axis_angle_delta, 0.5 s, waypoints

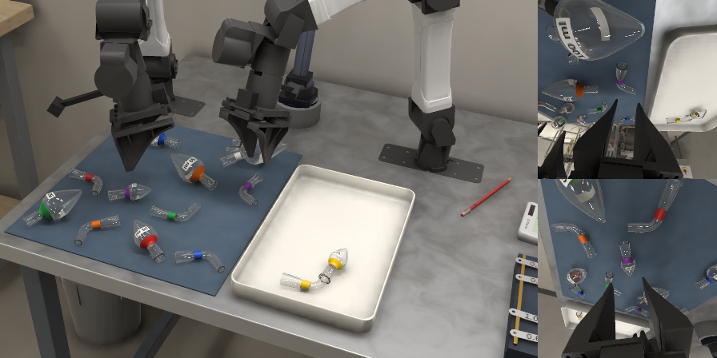R 394 -177 82, 1 24 -97, -85 -51 -14, 47. L 285 23 78, 41 -8 -91, 27 96 4, 31. Camera 1228 365 738, -77 -26 -58, -35 94 4

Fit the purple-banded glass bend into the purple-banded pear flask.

right position: 0.0 0.0 0.0; rotation: -0.86 -0.17 0.48 0.1
left position: -1.0 -1.2 -0.2; rotation: -0.85 -0.43 0.31 1.0
